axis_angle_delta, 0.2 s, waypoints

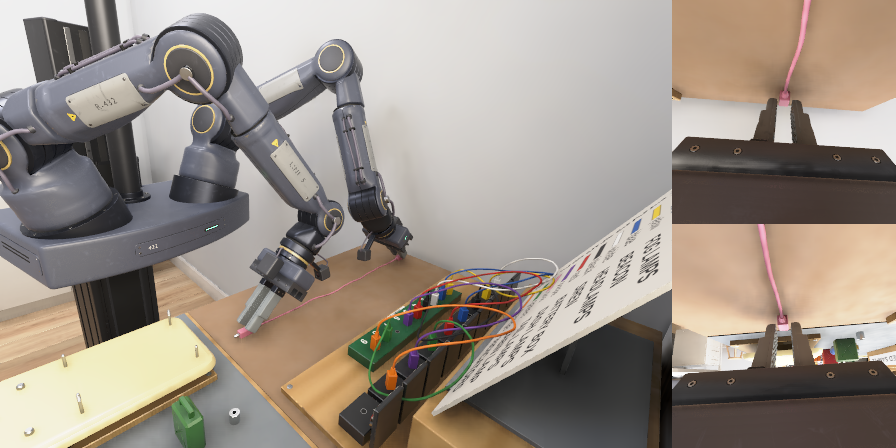R 413 -67 24, -17 -68 -71, 97 -25 0, 16. L 522 374 24, 17 69 -71, -97 24 0, 16. Base. Camera 760 -419 382, -45 83 -34, 86 50 7

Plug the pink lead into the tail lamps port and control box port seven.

right position: 0.0 0.0 -0.6
left position: 0.0 0.0 -0.6; rotation: -0.84 -0.47 0.27 0.2
base: 0.0 0.0 0.0
